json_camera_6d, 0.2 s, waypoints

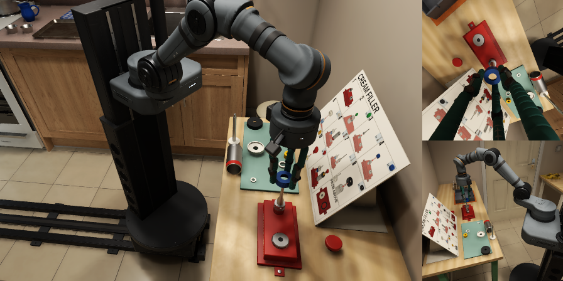R 181 91 767, 3 76 65, -100 7 -4, 39. Base. Camera 1615, -2 -75 -66
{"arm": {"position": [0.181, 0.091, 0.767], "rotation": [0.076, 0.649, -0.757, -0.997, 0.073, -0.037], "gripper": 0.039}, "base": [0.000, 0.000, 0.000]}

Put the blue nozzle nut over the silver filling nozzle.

{"arm": {"position": [0.182, 0.096, 0.771], "rotation": [0.085, 0.653, -0.753, -0.996, 0.073, -0.048], "gripper": 0.035}, "base": [0.000, 0.000, 0.000]}
